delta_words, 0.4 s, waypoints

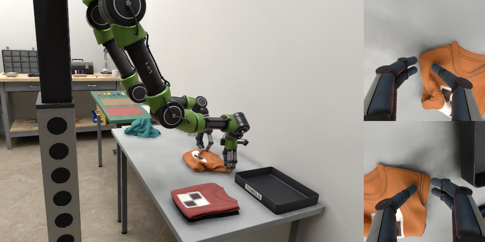R 241 533 1189, 0 100 0, 20 0 -98, 28, tips 0 -23 145, 12 21 147, -12 21 147. L 148 533 1411, 0 100 0, 59 0 -81, 28, tips 0 23 146, 12 -22 147, -12 -22 147. Base. Camera 1372, 1 27 96, 100 -5 0

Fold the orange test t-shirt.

R left 1 down 19 cw 6 open 1t500500500i500500500m500500500 L left 1 down 19 ccw 6 close 1t500500500i500500500m500500500 B500500500
